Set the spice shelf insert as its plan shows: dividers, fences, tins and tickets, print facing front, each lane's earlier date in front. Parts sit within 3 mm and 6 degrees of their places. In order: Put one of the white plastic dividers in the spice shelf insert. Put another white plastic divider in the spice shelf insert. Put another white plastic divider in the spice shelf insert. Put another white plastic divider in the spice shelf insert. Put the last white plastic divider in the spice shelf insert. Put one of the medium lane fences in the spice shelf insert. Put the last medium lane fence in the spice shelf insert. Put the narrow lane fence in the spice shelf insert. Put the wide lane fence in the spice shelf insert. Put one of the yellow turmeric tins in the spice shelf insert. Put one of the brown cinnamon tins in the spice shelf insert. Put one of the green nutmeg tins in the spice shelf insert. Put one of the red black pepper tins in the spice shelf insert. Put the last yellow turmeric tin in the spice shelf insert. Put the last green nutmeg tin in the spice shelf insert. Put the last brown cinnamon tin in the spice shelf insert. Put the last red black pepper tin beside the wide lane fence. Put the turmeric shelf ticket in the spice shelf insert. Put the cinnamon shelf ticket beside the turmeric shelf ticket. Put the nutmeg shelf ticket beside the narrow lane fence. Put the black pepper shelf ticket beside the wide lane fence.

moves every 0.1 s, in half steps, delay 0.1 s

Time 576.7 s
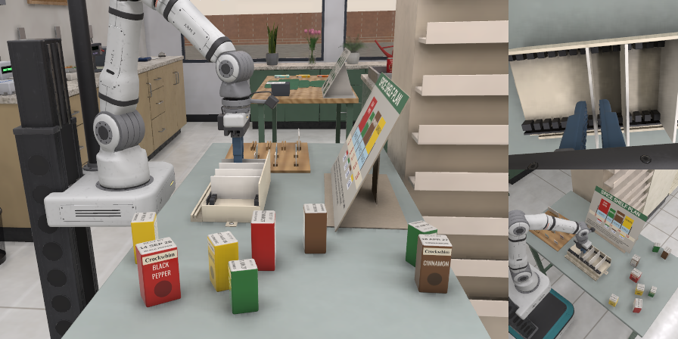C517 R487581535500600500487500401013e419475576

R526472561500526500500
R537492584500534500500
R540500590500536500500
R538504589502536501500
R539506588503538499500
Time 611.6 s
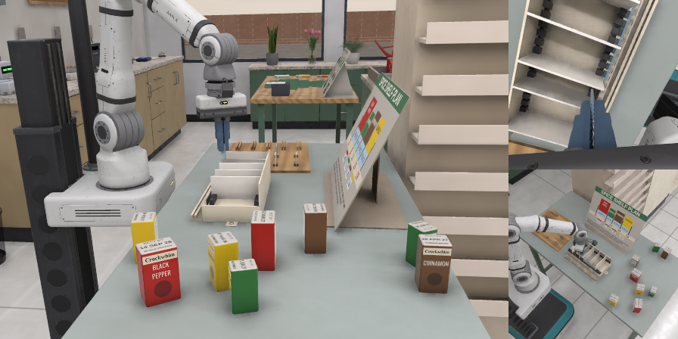C517 R478576530499600500405499468002e412474579

R502502501498488499500
R503504502498474499500
R505508503500468500500
R504512501500470500500
R503516499500490500500
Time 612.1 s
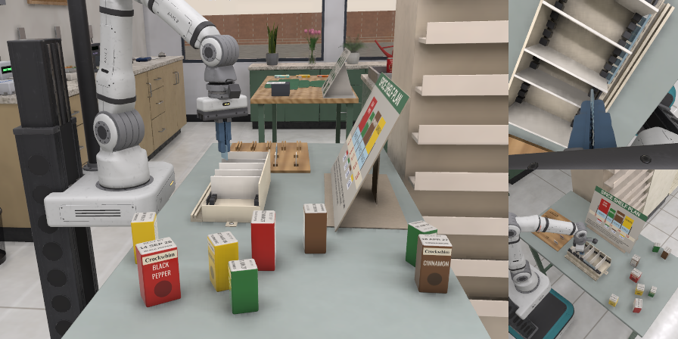C517 R479578530500600500414500449002e413474578

R497518501500514500500
R496516499500530500500
R493512500500536500500
R493510500500538500500
R496510499500538500500
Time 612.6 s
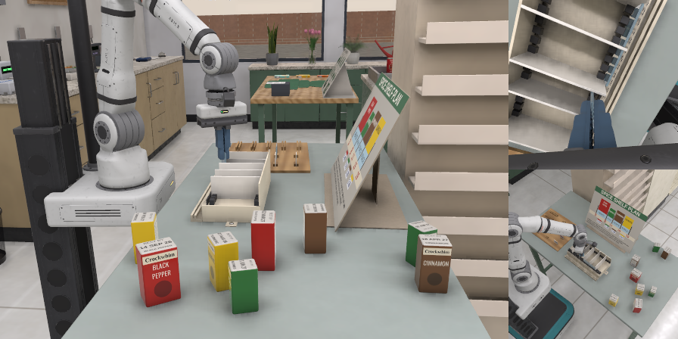C517 R477582530500600500403500475002e414474577

R496510499500538500500
R494512498500538500500
R493512500500538500500
R494514501500534500500
R497516501500522500500
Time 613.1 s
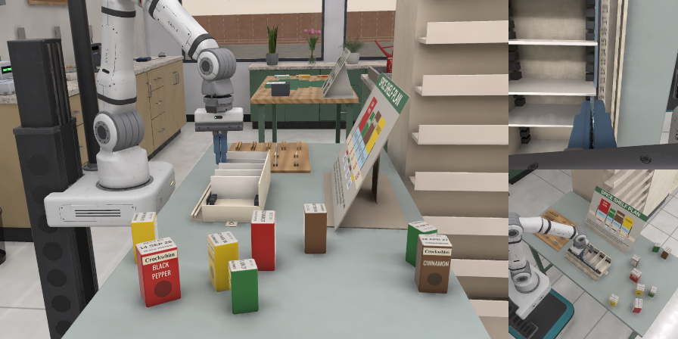C517 R476586530499600500400499508002e415474577

R498518499500510500500
R498520499
R500520500
R500518500
R500516500
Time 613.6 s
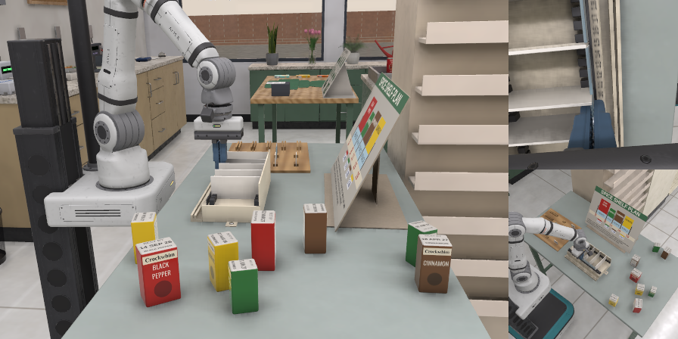C517 R476591530499600500401499511002e417475575

hold
hold
R500502500500500500511
hold
hold
